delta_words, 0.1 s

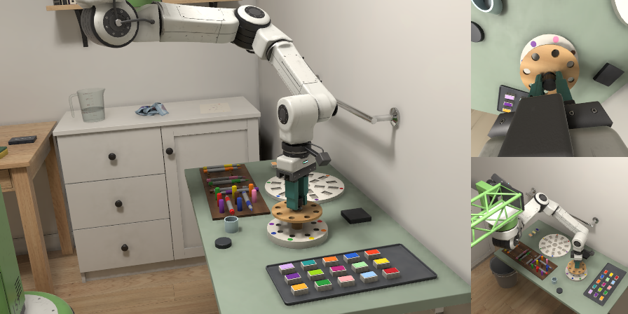R 126 485 1086, 0 100 0, 69 0 73, 26. Base. Camera 1334, -2 32 95, 100 5 0

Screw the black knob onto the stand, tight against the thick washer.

R left 1 down 1 away 1 tipaway 0 open 10
